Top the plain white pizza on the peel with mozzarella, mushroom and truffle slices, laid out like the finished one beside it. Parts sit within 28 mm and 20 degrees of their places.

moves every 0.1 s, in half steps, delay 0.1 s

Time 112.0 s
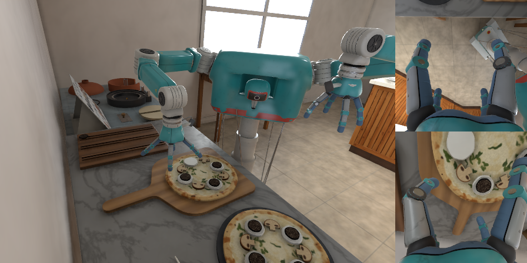C527 R484610410500600500502500400099t500443623i596500609m500556623r404500609e451544474 L606564404500600501403500522126t500573623i573500623m500427623r427500623e674521428

R400498554500518500500t500507500m500489498
R400498554500518500500t500507500m500488495
R400498554500518500500t500507500m500488491
R399500556500516500500t500507499m500488490e468486567
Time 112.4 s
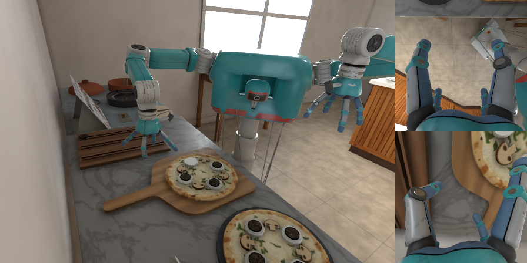C527 R463611421500600500488500401078t500451623i596500609m500542621r404500609e440542489 L606564404500600501403500522126t500573623i573500623m500427623r427500623e673521428

R401500556500516500500t500507497m500496495e473484565
R402498555500518500500t500509494m500497496
R400500554500518500500t500511491
R400498554500518500500t500510494m500498499
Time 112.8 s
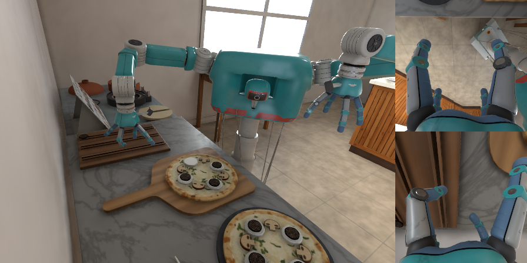C527 R441611433500600500476500403058t500460620i596500609m500532613r404500609e434540504 L606564404500600501403500522126t500573623i573500623m500427623r427500623e674521428

R400498554500518500500t500503500i497500502m500496498r501500501
R402498555500518500500t500499500i501500500m500499500r500500499
R400500554500518500500t500500497
R400500554500518500500t500502496m500501500
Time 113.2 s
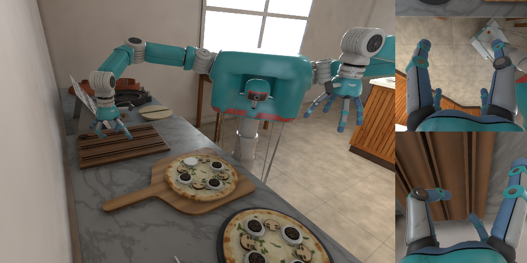C527 R419612445500600500463500407048t500468616i594500610m500529611r405500609e431539514 L606564404500600501403500522126t500573623i573500623m500427623r427500623e674521428

R400498554499518502500t500501499i498500502m500498499r499500499
R403498553499518502500t500499500i500500501m500501500e498500508
R408498551500518500500t500501499
R422498542500516500500t500501499
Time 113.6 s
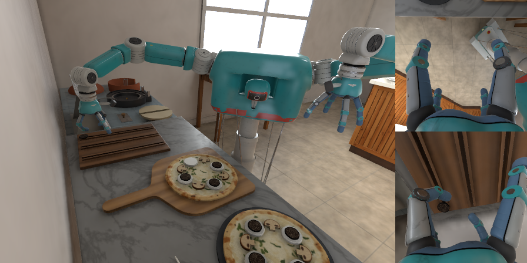C527 R397612456500600500450500413047t500468613i596500609m500529611r407500612e431539518 L606564404500600501403500522126t500573623i573500623m500427623r427500623e674521428

R442500532500516500500t500501499
R464498520499514502500i502500499
R483498512499508502500r497500497
R494498504500504500500t500500499i501500499
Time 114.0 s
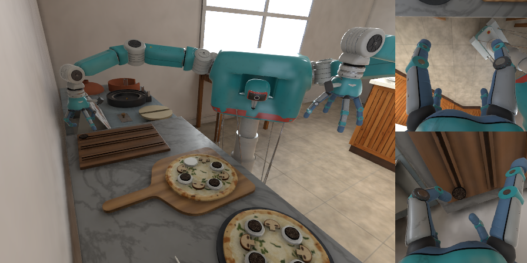C527 R384612463500600500440500420047t500469612i595500610m500530611r407500612e431542517 L606564404500600501403500522126t500573623i573500623m500427623r427500623e674521428

hold
hold
R501496503
hold
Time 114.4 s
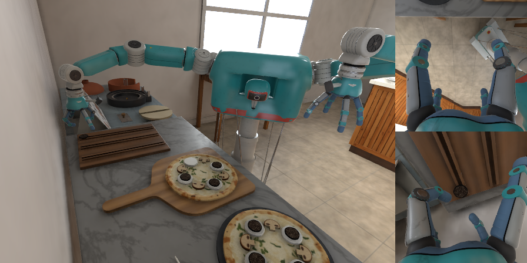C527 R383613463501600500439500421047t500470611i596500608m500530611r408500612e431542516 L606564404500600501403500522126t500573623i573500623m500427623r427500623e674521428

hold
R499518502
R499536502
R501542503
